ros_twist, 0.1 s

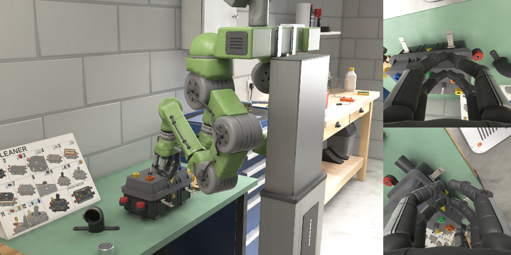R 290 -63 948, 21 14 -97, -79 61 -9, 3, tips 19 -9 146, 18 10 146, -18 11 146, -18 -8 147. L 334 78 960, 19 -13 -97, 20 98 -9, 0, tips 19 6 147, 18 -6 147, -18 -6 147, -18 6 147. Base. Camera -584 1255 1480, 55 -80 -23, -82 -57 1

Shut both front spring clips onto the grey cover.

right_twist: {linear: {x: -0.039, y: -0.018, z: -0.058}, angular: {x: 0.26, y: 0.19, z: -1.26}}
right_gripper: {position: 0.000}
right_thumb: {thumb_x: 0.000, thumb_y: 0.012, thumb_z: 0.000}
right_index: {index_x: 0.000, index_y: -0.011, index_z: 0.000}
right_middle: {middle_x: 0.000, middle_y: -0.011, middle_z: 0.000}
right_ring: {ring_x: 0.000, ring_y: 0.000, ring_z: 0.000}
left_twist: {linear: {x: -0.125, y: -0.012, z: -0.076}, angular: {x: -0.09, y: 0.01, z: 0.37}}
left_gripper: {position: 0.000}
left_thumb: {thumb_x: 0.000, thumb_y: 0.052, thumb_z: 0.032}
left_index: {index_x: 0.000, index_y: -0.076, index_z: 0.056}
left_middle: {middle_x: 0.000, middle_y: -0.076, middle_z: 0.056}
left_ring: {ring_x: 0.000, ring_y: 0.078, ring_z: 0.055}
cmd_vel: {linear: {x: 0.000, y: 0.000}, angular: {z: 0.00}}
